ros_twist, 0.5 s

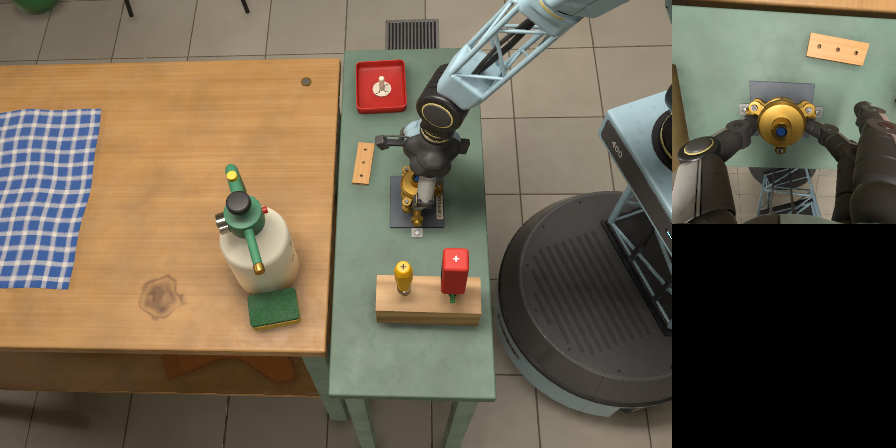R 515 -166 82, 14 -6 -99, -36 -93 1, 61, tips 0 -46 176, 30 99 175, 0 37 178, -30 99 175. Camera 786 477 1315, -6 -44 -89, -95 31 -9

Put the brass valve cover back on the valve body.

twist: {linear: {x: 0.000, y: 0.000, z: -0.007}, angular: {x: 0.00, y: 0.00, z: 0.00}}
gripper: {position: 0.046}
thumb: {thumb_x: 0.000, thumb_y: 0.000, thumb_z: 0.000}
index: {index_x: 0.000, index_y: 0.000, index_z: 0.000}
middle: {middle_x: 0.000, middle_y: 0.000, middle_z: 0.000}
ring: {ring_x: 0.000, ring_y: 0.000, ring_z: 0.000}
